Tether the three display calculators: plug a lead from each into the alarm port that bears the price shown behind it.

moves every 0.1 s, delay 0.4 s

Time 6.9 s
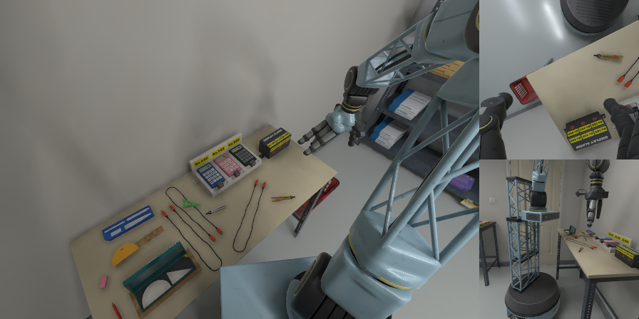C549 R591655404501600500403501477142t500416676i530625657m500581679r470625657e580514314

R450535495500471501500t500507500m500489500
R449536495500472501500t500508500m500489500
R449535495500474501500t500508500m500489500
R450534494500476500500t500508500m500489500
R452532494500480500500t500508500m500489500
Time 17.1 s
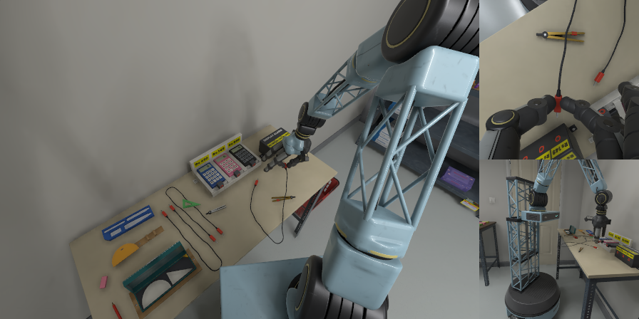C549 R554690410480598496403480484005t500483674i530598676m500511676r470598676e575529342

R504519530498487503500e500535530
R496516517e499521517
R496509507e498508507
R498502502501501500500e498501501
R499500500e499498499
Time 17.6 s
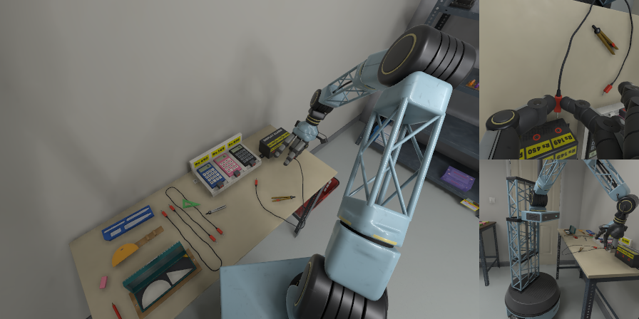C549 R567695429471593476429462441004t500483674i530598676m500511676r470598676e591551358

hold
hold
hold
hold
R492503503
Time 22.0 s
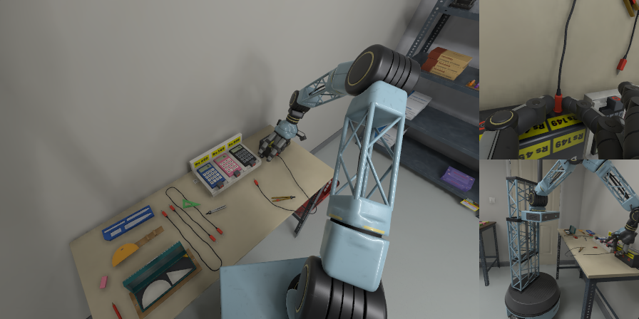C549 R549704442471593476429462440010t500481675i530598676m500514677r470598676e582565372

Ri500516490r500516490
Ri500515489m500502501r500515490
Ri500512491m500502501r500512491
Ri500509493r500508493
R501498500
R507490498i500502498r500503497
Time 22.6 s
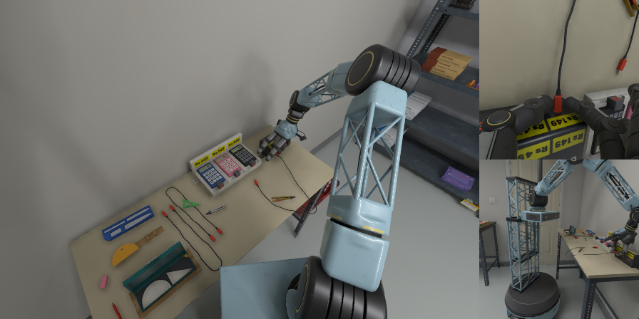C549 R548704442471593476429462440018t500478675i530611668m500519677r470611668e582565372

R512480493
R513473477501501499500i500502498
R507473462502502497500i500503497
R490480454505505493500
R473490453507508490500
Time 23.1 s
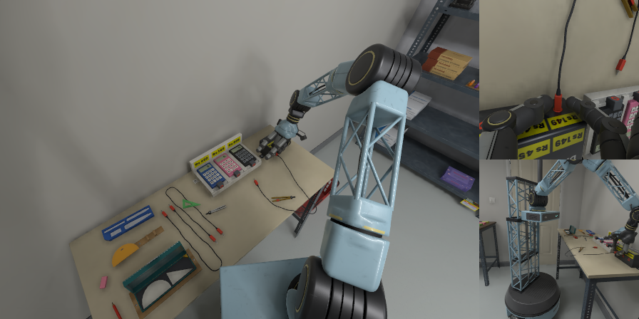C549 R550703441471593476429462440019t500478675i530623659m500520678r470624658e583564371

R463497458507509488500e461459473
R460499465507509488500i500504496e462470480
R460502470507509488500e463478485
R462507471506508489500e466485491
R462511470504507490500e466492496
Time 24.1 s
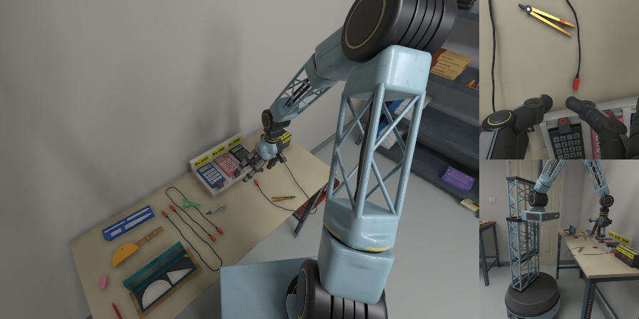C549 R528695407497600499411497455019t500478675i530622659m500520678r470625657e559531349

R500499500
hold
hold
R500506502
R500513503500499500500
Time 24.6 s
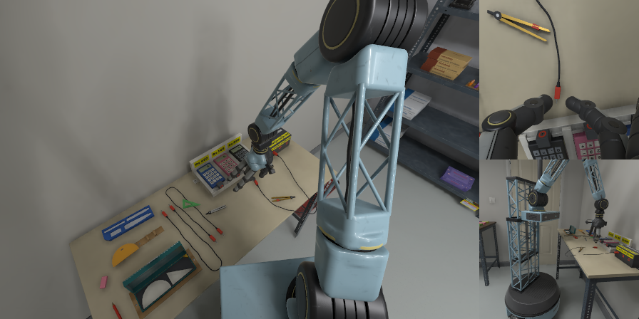C549 R520700400500600500410500457019t500478675i530622659m500520678r470625657e551531349

R500520503500498499500
R500522502
R499521501
R500518501500499500500
R500513500
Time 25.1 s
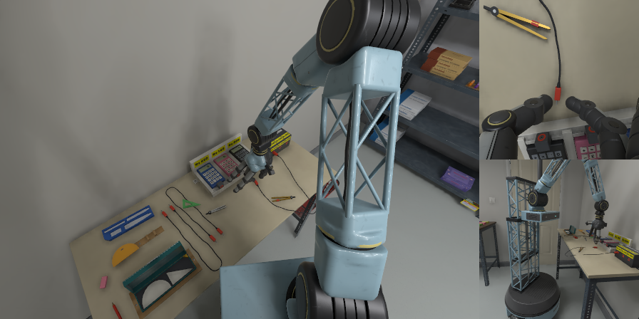C549 R520703400500600500410500456019t500478675i530622659m500520678r470625657e551533351

R500508500
R500503500
Rt500499501
hold
hold
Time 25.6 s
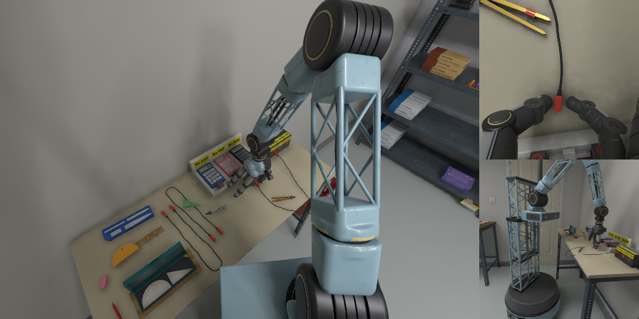C549 R520713401501600500411501454019t500478675i530622659m500520678r470625657e547539358

Rt500502500i500503498m500497500
Rt500504500m500495500
hold
Rt500504500m500495500
Rt500504500m500495500
Rt500504500
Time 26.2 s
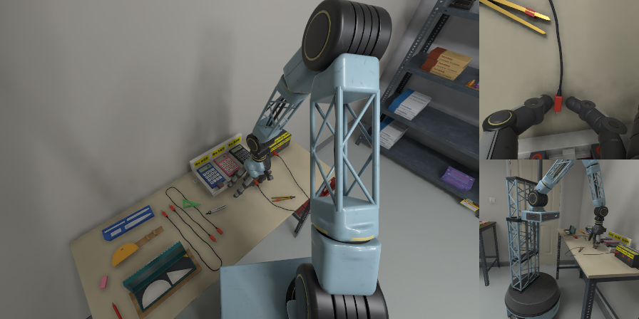C549 R520713401501600500411501454017t500478675i530623658m500519678r470625657e547539359

Rt500504499m500494498r500499501
Rt500514494i500494505m500478489r500494505
R500503499t500524488i500493506m500464479r500493506
Rt500527486i500492506m500461476r500492506
Rt500527486i500492506r500492506
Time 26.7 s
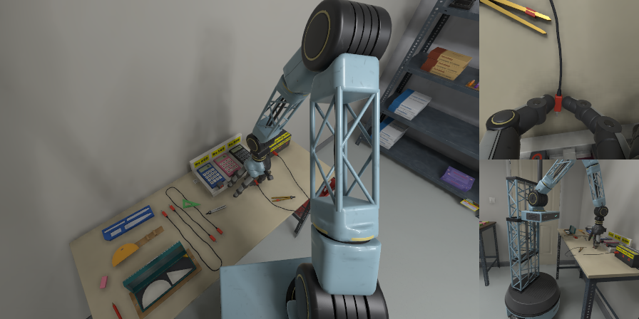C549 R520712401501600501411501454009t500482676i530625657m500514678r470625657e547539359

Ri500492506r500492506
Ri500492505r500492505
Rt500526487i500492505r500492505
Ri500492505r500492505
R499495499i500492505r500492505
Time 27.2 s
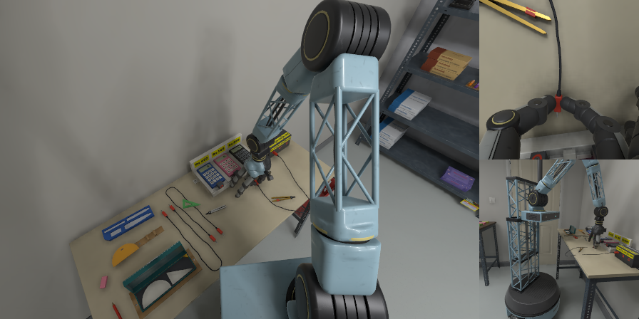C549 R520713401501600501411501454004t500483675i530614665m500511677r470614665e546539359

R497483498i500492504r500492504
R496472497499499503500i500493504r500493503e515484483
R493469495496496507500i500494503r500495502e529486484
R493470495493493511500e537490486
R489479495491490514500e539501496
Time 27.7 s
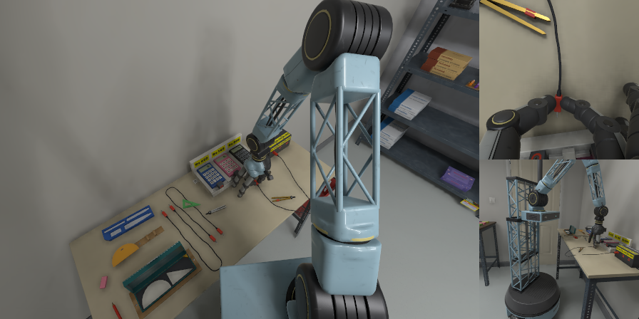C549 R520711401501600500411501454004t500484675i530602673m500511677r470602673e547539358

R483493495488488517500e540517512
R479505496486487520500e536531525
R480513503490491515500e522532527
R482517508e505526523
R488513507499500502500e498516515
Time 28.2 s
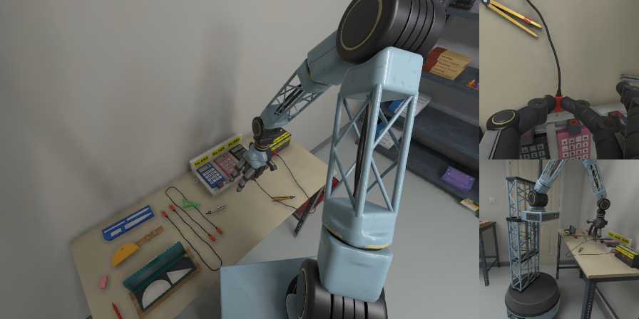C549 R515697398486598490418482445004t500484675i530595676m500511677r470596675e560533352

R495506504
R501501501
hold
hold
R498500501
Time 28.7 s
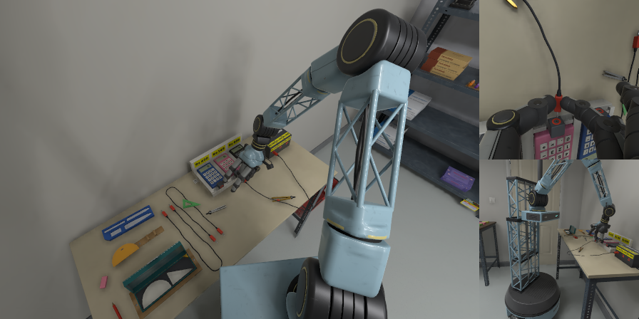C549 R507704399472593476429463441004t500484675i530595676m500511677r470596676e568546362

R497499503
R496500504
R497500503
R497500504
R496499505
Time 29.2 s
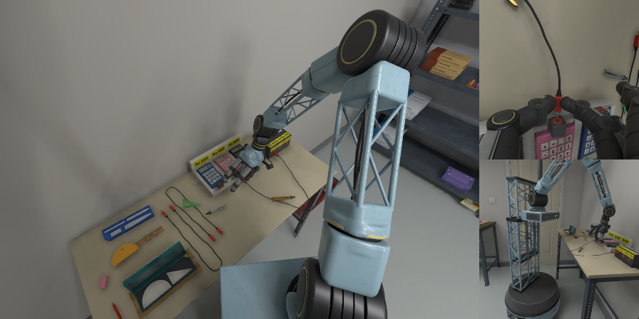C549 R506704400471593476429463441004t500484675i530595676m500511677r470596676e568546363

R495500506
R495500506
R494500507
R494500508
R493500508
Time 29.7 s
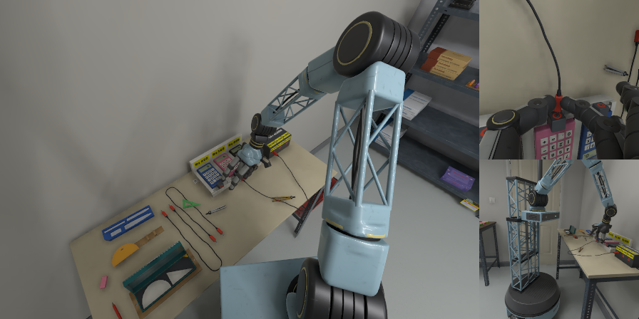C549 R504704402471593476429463441004t500484675i530595676m500511677r470596676e567547364

R494500507
R495500505
R496499505
R497499503
R499500501
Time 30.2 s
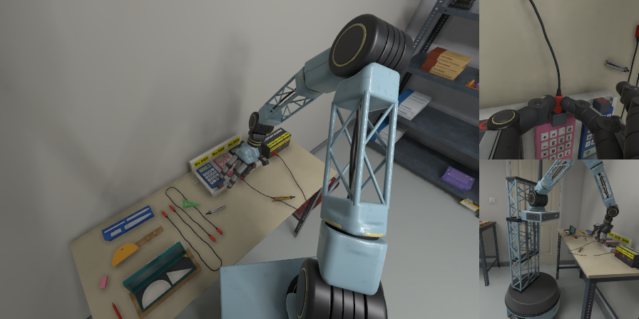C549 R502704404472593475429463441004t500484675i530595676m500511677r470596676e565548365

R499500501
hold
hold
Rt500514494m500479490
Rt500501500m500499500
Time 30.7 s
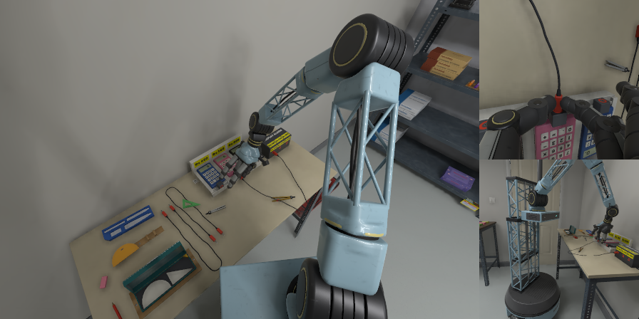C549 R502704404472593476429463441004t500484675i530595676m500511677r470596676e565548365

Rt500499500m500501500
hold
Rt500500499m500500499
Rt500499499
Rt500497500m500502500
Rt500497500m500503500
hold
Ri500513493m500504500r500513493
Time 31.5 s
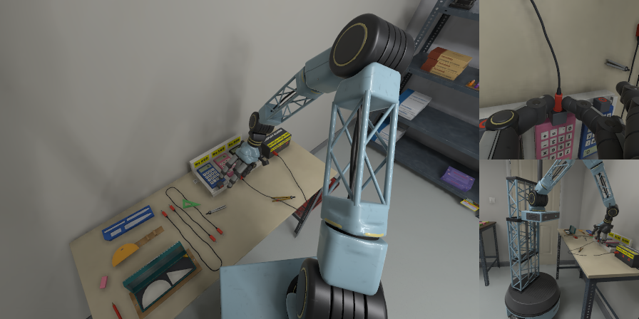C549 R502704404471593476429463441010t500481675i530595676m500514677r470596676e565548365

Rt500500501i500517491m500503501r500517491
Rt500499501i500520487m500503501r500516490
Ri500515489r500515489
Ri500512490r500512491
Ri500508494
R504494499i500505496r500505496
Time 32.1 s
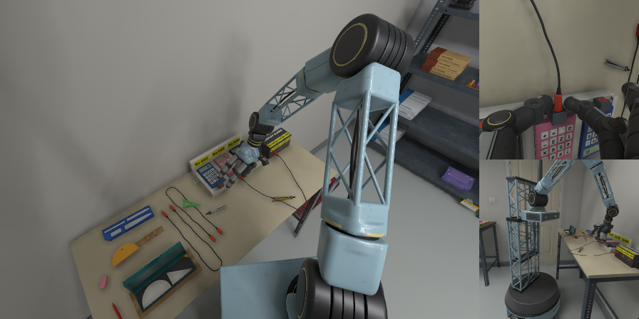C549 R502704404471593476429463441017t500478675i530606671m500518677r470606670e565548365

R510484497
R515476487500503500500
R516473472500508499500i500503497
R511479462501517498500
R502488461502529497500
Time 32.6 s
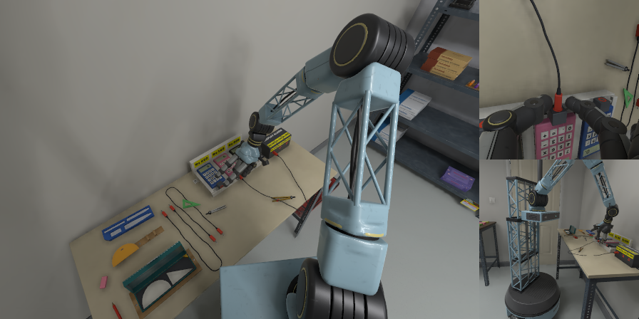C549 R503703404471593476429463441019t500478676i530625657m500520678r470623658e566548364

R495496465501537495500
R491499470500539495500i500504496
R489499475500537495500
R491499480500533495500
R491499484500530496500i500503497
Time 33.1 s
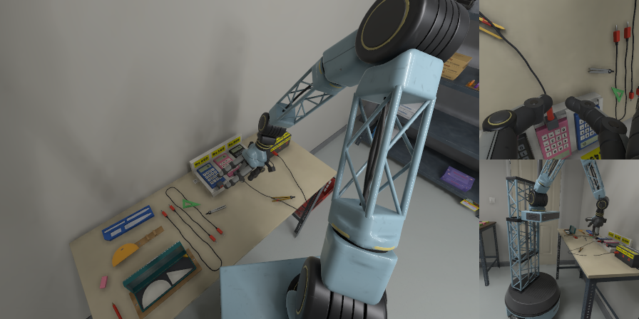C549 R508692390469594486415466460019t500478676i530622660m500520678r470624657e568532348

R491500486499526496500
R493500488499523497500i500503497e470492486
R493499489499521497500e473493487
R493499489499520497500e471494487
R492500491499519497500e470495487
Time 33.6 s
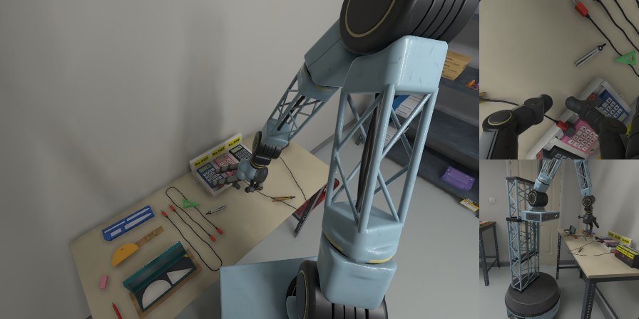C549 R503692378474596506406473521019t500478676i530622660m500520678r470624657e552521336

R493500492498519498500i500503497
R494500491498519498500
R494500491498518498500
R492500491498519497500i500503497e469498485
R493500492498520497500
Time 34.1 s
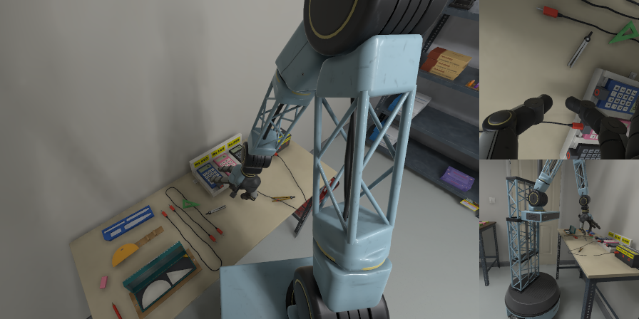C549 R499692373482598513421478557019t500478676i530621660m500520678r470624657e536517329

R494500491498521498500i500503497
R492500490498521498500i500503497e474500485
R491500489498523498500i500503497e475501486
R491500489497527498500i500503497e475501486
R489501487496530499500e474502486
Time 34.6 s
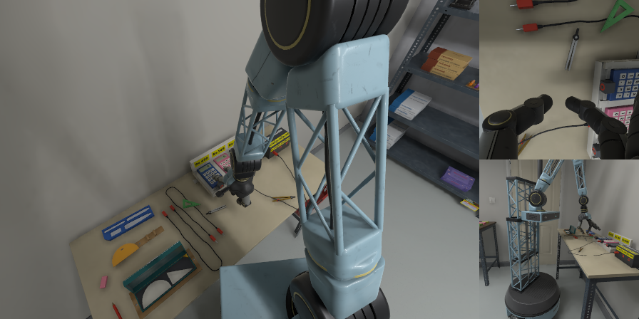C549 R496692368490599514445483582019t500478676i530619662m500520678r470624657e522516321

R488502485496533499500e473504484
R487502483496535499500e473504484
R486503480495537500500e475505486
R484505478495539501500i500506495
R483508476496538502500
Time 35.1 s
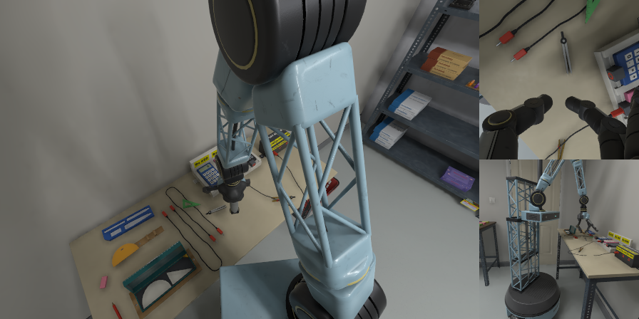C549 R491692362498599511487489599019t500478676i530616664m500520678r470624657e509516314

R483510473497534502500i500505496
R486513474498521501500i500505496
R488514478499508501500i500505496
R493509486i500505496
hold
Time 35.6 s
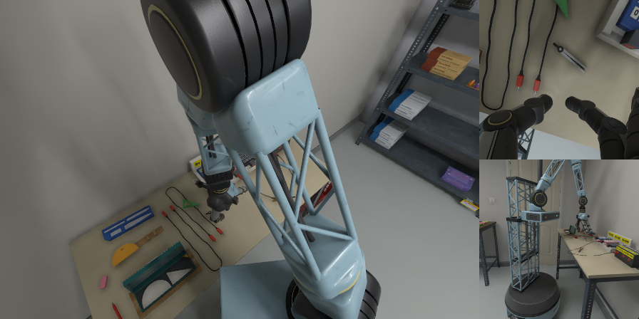C549 R483694351501600502553497585019t500478676i530617663m500520678r470624657e496519307

hold
Ri500502498
hold
hold
R500509501
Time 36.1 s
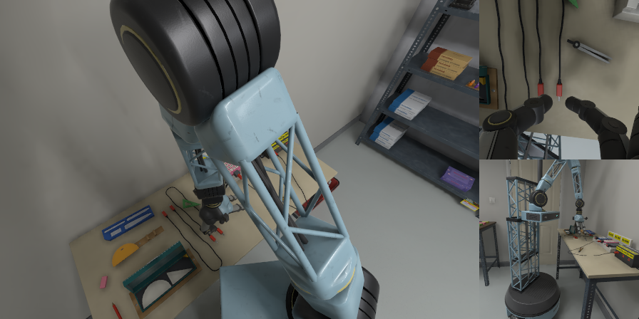C549 R478699342500600500569500573019t500478676i530623658m500520678r470624657e491521306

R500519501499499500500
R500526501499498500500
R501526501500498501500
R501521500
R500514500
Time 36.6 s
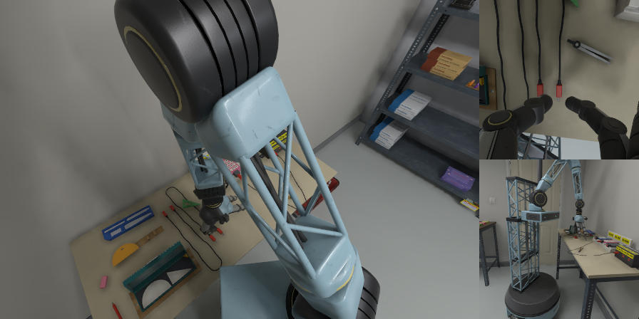C549 R478702342500600500568500573019t500478676i530623659m500520678r470624657e490522308

R500507500
R500502499
hold
hold
Rt500503500i500502498m500497500
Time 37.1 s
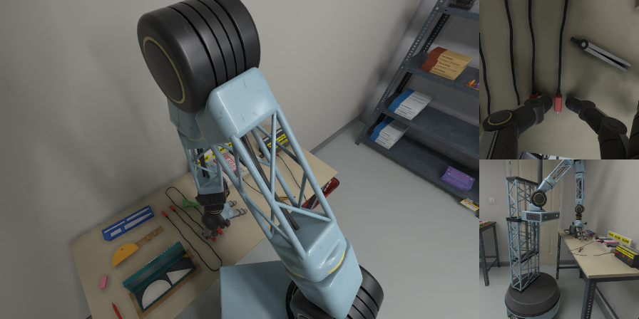C549 R478713342500600500567501574019t500478676i530623659m500520678r470624657e488530322

Rt500504500m500496500
hold
Rt500504500m500496500
Rt500504500m500496500
Rt500504500m500496500
Rt500501500m500501500
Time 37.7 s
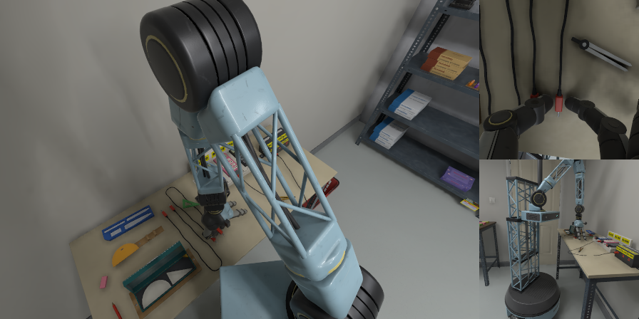C549 R478713342499600500567501574015t500479676i530622659m500518678r470624657e488530323

Rt500509496i500501499m500486494r500497502
Rt500519491i500498502m500470485r500493506
Rt500527486i500494505m500460476r500493506
Ri500492506m500462477r500492506
Ri500492506r500492506
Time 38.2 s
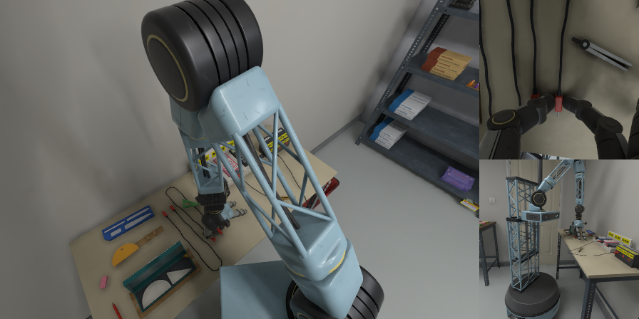C549 R478712342499600499567501574009t500482676i530622660m500515678r470624657e489530323

Ri500494504r500492506
Ri500498501r500492505
Rr500492505
R501496502i500503498r500492505
R500486506500502499500r500492504
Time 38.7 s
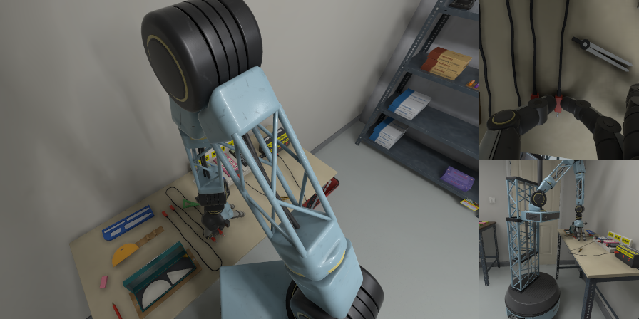C549 R478713342499600499567501574005t500484675i530609669m500512677r470613666e489530323

R502476511500499499500
R505469517501492500500
R510468522501483500500i500503498r500496502
R514470525500476500500
R516472525500472499500
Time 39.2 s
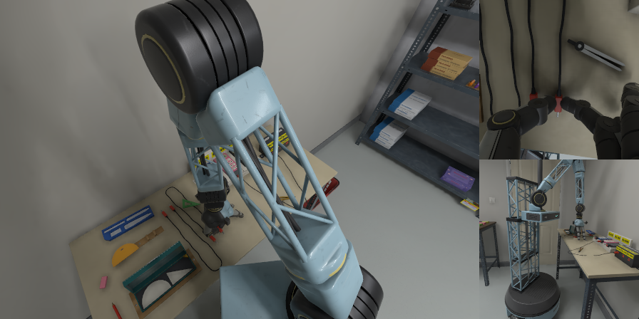C549 R478709344500600499568501574004t500484675i530605672m500512677r470600674e488529320

R518472525500470499500
R517470524500470500500
R516469523501470500500
R516470522502469500500
R515470521503467500500
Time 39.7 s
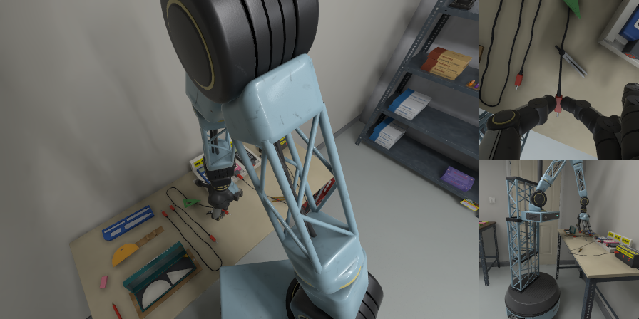C549 R485693356500600500535500594004t500484675i530605672m500512677r470595676e500519311

R513476519504465501500
R509485515504463502500
R505494511504464502500
R503499507504467503500
R502501504504470504500
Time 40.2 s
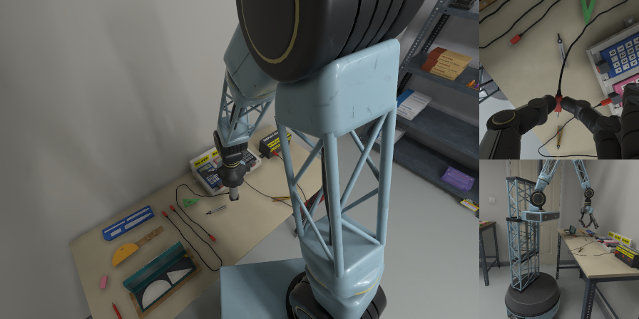C549 R493677368499600504477496597004t500484675i530605672m500512677r470595676e517511308

R502502503504474504500
R501502503503477504500
R500502502502478504500
R501503503502478505500e515502510
R501503503502478505500
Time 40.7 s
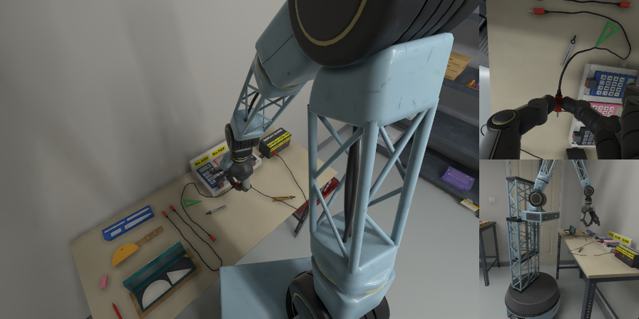C549 R495674372490599508425487565004t500484675i530605672m500512677r470595676e528509309

R501504502501478505500
R501504502501478505500
R501505504501476505500e520507520
R500506505500474505500e520510523
R499509505499472506500e523514530
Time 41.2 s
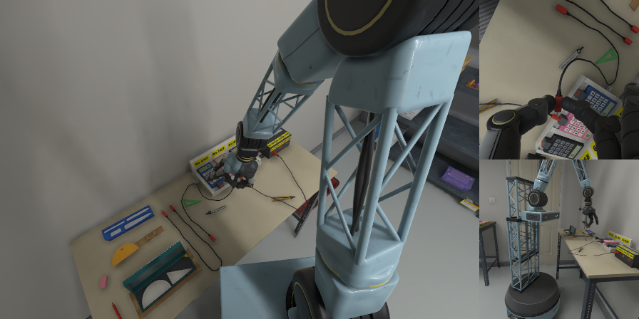C549 R495676374480598506407479529004t500484675i530605672m500512677r470595676e537510314

R498516506499468507500
R495523507499465507500
R491530508498466506500e510534551
R489534509498471504500
R488536511499482502500
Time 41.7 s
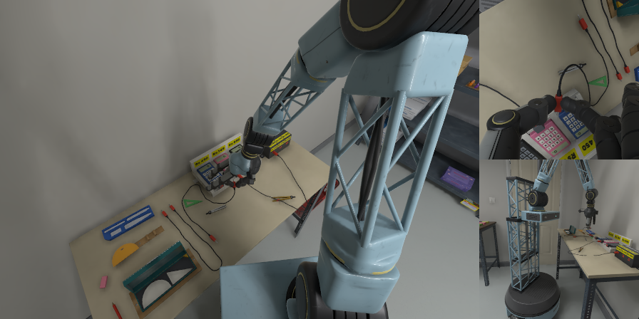C549 R495680376471595494406470483004t500484675i530605672m500512677r470595676e548515326

R489534512499491501500
R490528512
R492520509501499500500
R496509505
R499502501
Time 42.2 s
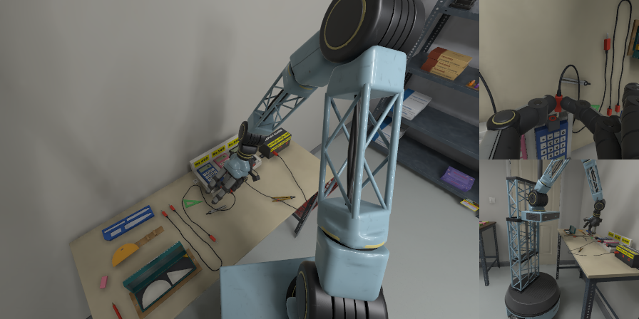C549 R490697380471593476427463442004t500484675i530605672m500512677r470595676e552532351

hold
hold
R498499501
R496499503
R496500504
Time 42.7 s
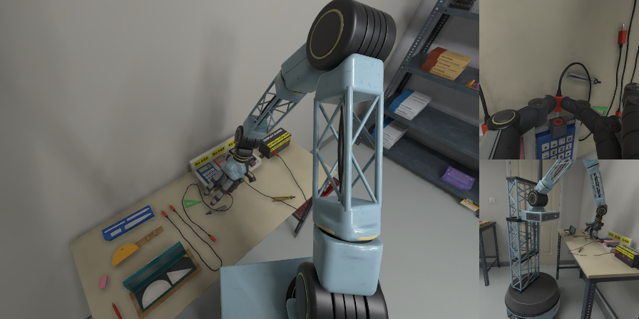C549 R488704383471593476429463441004t500484675i530605672m500512677r470595676e550540360

R497500504
R497500505
R496500505
R495500506
R495500506
